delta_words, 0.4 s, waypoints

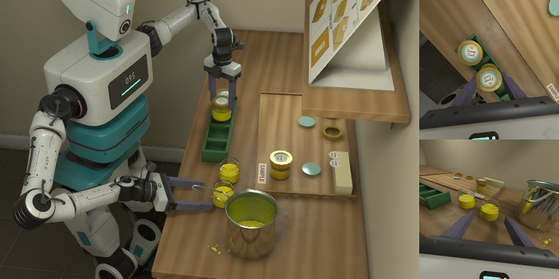R -32 1244 1319, 90 34 26, 28 0 -96, 92. L 33 1184 1744, 0 100 0, 79 0 -61, 70. Base. Camera 1290, -1 61 79, 100 1 0

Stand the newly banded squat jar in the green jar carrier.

R left 1 L down 26 close 10 B500500500
